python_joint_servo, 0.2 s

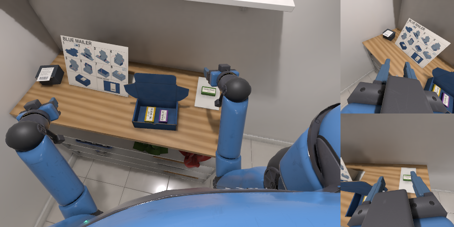R joints 15 2 138 2 -81 -2, 542 -324 362, 84 -19 -50, -21 -98 1, 72. L joints 15 2 139 2 -81 -2, 541 331 360, 84 18 -51, 21 -98 0, 40. Torso joints 830. Base. Camera 99 -13 861, 50 -13 -86, -25 -97 0
right.servo_j([0.254, 0.036, 2.417, 0.035, -1.407, -0.036])
right.gripper.move(0.072)
left.servo_j([0.259, 0.035, 2.420, 0.042, -1.413, -0.032])
left.gripper.move(0.040)
torso.move(0.830)
base.move(0.000, 0.000, 0.000)

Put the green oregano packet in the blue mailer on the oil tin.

right.servo_j([0.239, 0.040, 2.412, 0.022, -1.408, -0.029])
left.servo_j([0.269, 0.039, 2.408, 0.052, -1.408, -0.037])
base.move(-0.001, -0.001, -0.001)
